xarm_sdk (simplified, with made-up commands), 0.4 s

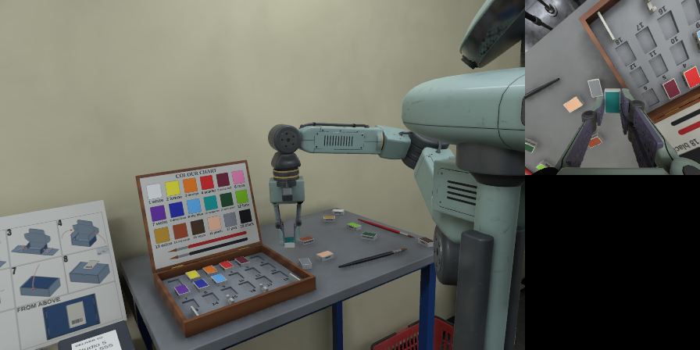R 608 158 82, 0 0 -100, 45 89 -1, 24. Base. Camera -176 548 422, 90 -38 -20, -40 -92 -6
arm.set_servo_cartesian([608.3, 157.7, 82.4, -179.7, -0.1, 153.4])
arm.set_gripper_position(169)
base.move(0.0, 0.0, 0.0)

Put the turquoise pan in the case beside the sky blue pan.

arm.set_servo_cartesian([602.1, 235.2, 83.0, -180.0, -0.2, 170.4])
arm.set_gripper_position(99)
